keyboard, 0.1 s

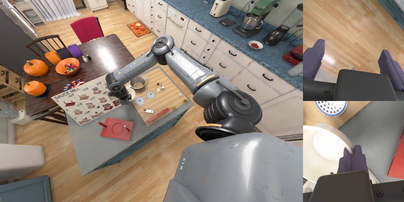R -185 699 352, -1 99 17, 8 17 -98, 5. L -369 412 -291, 0 100 0, 45 0 89, 94. Base. Head -63 63. Camera 1742, 0 89 45, 100 0 0

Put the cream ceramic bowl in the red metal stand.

R> a9 f3 s21 x4
